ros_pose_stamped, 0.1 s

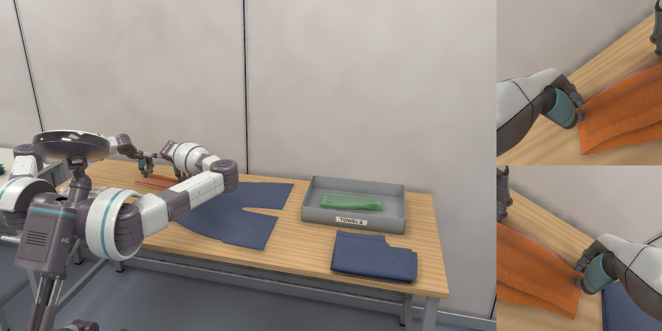R 918 -38 824, 3 0 -100, 99 -12 3, 7, tips 22 46 152, 30 73 153, 5 75 153. L 951 197 824, 4 -2 -100, -99 12 -4, 5, tips 23 -47 151, 30 -73 153, 6 -73 154. Base. Camera -971 -966 1799, 88 26 -40, 28 -96 -2
right_pose: {position: {x: 0.9178, y: -0.0385, z: 0.8240}, orientation: {x: 0.747, y: 0.665, z: 0.012, w: 0.012}}
right_gripper: {position: 0.0070}
right_thumb: {thumb_x: 0.0223, thumb_y: 0.0464, thumb_z: 0.1515}
right_index: {index_x: 0.0300, index_y: 0.0730, index_z: 0.1534}
right_middle: {middle_x: 0.0054, middle_y: 0.0746, middle_z: 0.1535}
left_pose: {position: {x: 0.9510, y: 0.1967, z: 0.8241}, orientation: {x: -0.665, y: 0.747, z: -0.019, w: 0.009}}
left_gripper: {position: 0.0052}
left_thumb: {thumb_x: 0.0226, thumb_y: -0.0473, thumb_z: 0.1513}
left_index: {index_x: 0.0298, index_y: -0.0725, index_z: 0.1533}
left_middle: {middle_x: 0.0058, middle_y: -0.0733, middle_z: 0.1536}
base: {forward: 0.0000, left: 0.0000, turn_left: 0.000}

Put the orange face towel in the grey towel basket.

right_pose: {position: {x: 0.9167, y: -0.0383, z: 0.8224}, orientation: {x: 0.747, y: 0.665, z: 0.010, w: 0.011}}
right_gripper: {position: 0.0000}
right_thumb: {thumb_x: 0.0231, thumb_y: 0.0541, thumb_z: 0.1492}
right_index: {index_x: 0.0298, index_y: 0.0672, index_z: 0.1515}
right_middle: {middle_x: 0.0055, middle_y: 0.0725, middle_z: 0.1530}
left_pose: {position: {x: 0.9507, y: 0.1969, z: 0.8227}, orientation: {x: -0.665, y: 0.747, z: -0.017, w: 0.009}}
left_gripper: {position: 0.0000}
left_thumb: {thumb_x: 0.0226, thumb_y: -0.0541, thumb_z: 0.1492}
left_index: {index_x: 0.0298, index_y: -0.0655, index_z: 0.1513}
left_middle: {middle_x: 0.0058, middle_y: -0.0703, middle_z: 0.1526}
base: {forward: 0.0000, left: -0.0001, turn_left: 0.000}
